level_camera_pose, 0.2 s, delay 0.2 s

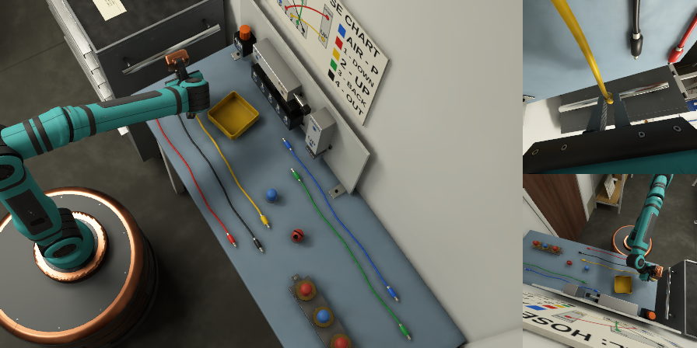R -235 1534 973, -31 66 69, -91 0 -42, 13. Camera 1600, 2 92 39, 100 -2 0
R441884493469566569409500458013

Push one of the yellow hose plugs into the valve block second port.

R451853493496566575400500494000
